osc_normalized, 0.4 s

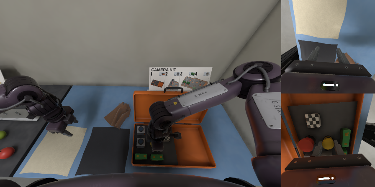R 290 -73 69, 0 -1 -100, -100 0 0, 39. L 343 350 152, 0 0 -100, 100 -1 0, 59. Base. Head 0 49. Camera 133 2 660, 66 0 -75, 0 -100 0

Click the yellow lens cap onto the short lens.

[0.000, -0.002, -0.022, 0.000, 0.000, 0.000, 0.47, 0.000, 0.000, 0.000, 0.000, 0.000, 0.000, -0.07, 0.000, 0.000, 0.000, 0.000, 0.000]
